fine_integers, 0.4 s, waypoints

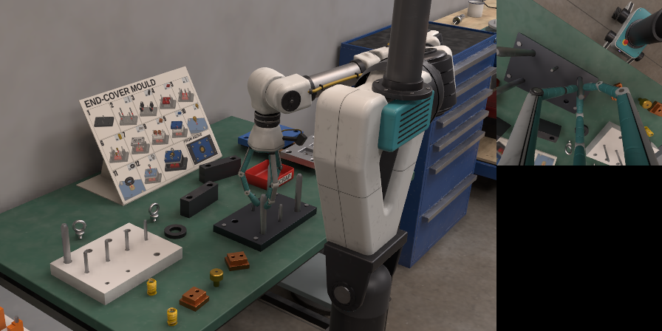R 414 -281 956, 0 0 -100, 0 100 0, 14, tips 0 -10 199, 14 8 199, -12 8 200. Base. Camera -440 925 1735, 54 -73 -42, -79 -61 3
41373,-28123,95602,-20,-31411,14,1407,0,-1030,19908,1363,770,19905,-1162,841,19975,0,0,0

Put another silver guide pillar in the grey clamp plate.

41375,-28118,95569,-20,-31406,16,3314,0,-2269,19907,2232,1328,19906,-2028,1199,19976,7,0,2
